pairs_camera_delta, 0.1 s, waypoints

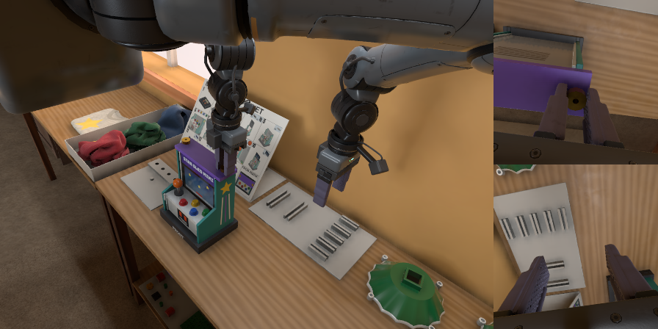R 190 63 710, -6 79 60, -71 39 -58, 68. L -54 5 782, -6 80 60, 67 48 -57, 22. Base. Camera 728, 6 -80 -60

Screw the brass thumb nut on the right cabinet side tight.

R: position x=+0 y=+0 z=+1 rotation rx=+0.2 ry=+0.4 rz=+0.6 | L: position x=+0 y=+0 z=+0 rotation rx=-0.8 ry=+10.5 rz=+7.9 grip=-6 | base forward=+0 left=+0 turn_left=+0.0
